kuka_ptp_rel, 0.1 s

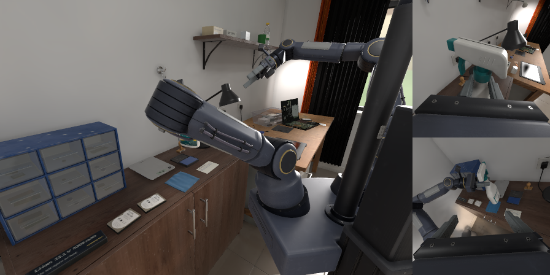R joints -22 33 23 67 19 65 -32, 438 164 1267, -9 80 -59, 90 -19 -40, 110. L joints -66 -41 -79 108 -7 22 -58, 482 428 1133, 90 -28 -35, -30 -96 0, 31. Torso joints 530. Camera -418 464 1333, 93 -12 -36, -13 -99 1

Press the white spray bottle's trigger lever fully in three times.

R: PTP_REL {A1 1.02, A2 2.59, A3 1.57, A4 -2.15, A5 0.96, A6 0.95, A7 -4.41}
L: PTP_REL {A1 -1.16, A2 -0.04, A3 1.22, A4 -0.05, A5 0.76, A6 2.52, A7 -0.65}
L: GRIP(0.2)
